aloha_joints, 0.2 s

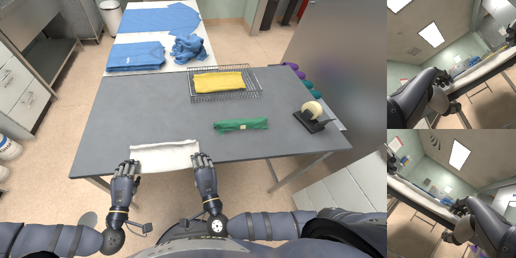R joints 10 32 -85 107 -83 -75 108, 380 -39 838, 81 15 -57, 57 4 82, 55, tips 15 12 124, 21 82 125, 4 82 126, -13 83 122, -28 85 110. L joints 30 53 -111 112 -78 -88 127, 377 185 837, 81 -14 -57, -57 3 -82, 56, tips 15 -12 124, 21 -82 125, 4 -82 125, -13 -83 122, -28 -85 109. Torso joints 740. Base. Head -6 54. Camera 123 -7 1441, 58 -6 -81, -10 -99 0
[0.531, 0.918, -1.938, 1.959, -1.364, -1.542, 2.218, 0.58, 0.015, -0.012, 0.124, 0.021, -0.082, 0.125, 0.004, -0.082, 0.125, -0.013, -0.083, 0.122, -0.028, -0.085, 0.109, 0.180, 0.556, -1.491, 1.870, -1.447, -1.315, 1.877, 0.58, 0.015, 0.012, 0.124, 0.021, 0.082, 0.125, 0.004, 0.082, 0.126, -0.013, 0.083, 0.122, -0.028, 0.085, 0.110, 0.740, 0.000, 0.000, 0.000, -0.102, 0.948]

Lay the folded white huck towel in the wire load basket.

[0.533, 0.919, -1.936, 1.961, -1.361, -1.539, 2.218, 0.58, 0.015, -0.012, 0.124, 0.021, -0.082, 0.125, 0.004, -0.082, 0.125, -0.013, -0.083, 0.122, -0.028, -0.085, 0.109, 0.181, 0.555, -1.488, 1.868, -1.443, -1.312, 1.876, 0.58, 0.015, 0.012, 0.124, 0.021, 0.082, 0.125, 0.004, 0.081, 0.125, -0.013, 0.083, 0.122, -0.028, 0.085, 0.110, 0.740, 0.000, 0.000, 0.000, -0.105, 0.947]
